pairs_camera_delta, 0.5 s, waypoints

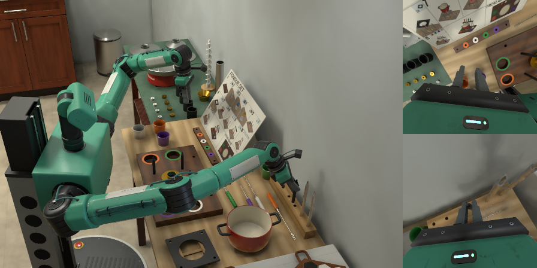R 349 194 1754, 60 64 48, 2 58 -81, 11. L -61 -157 2094, 11 83 54, -30 55 -78, 26. Base. Camera 1309, 2 -81 -58

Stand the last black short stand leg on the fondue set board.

R: position x=-161 y=-34 z=+3 grip=-11 | L: position x=-1 y=+0 z=-1 | base forward=+0 left=+0 turn_left=+0.0
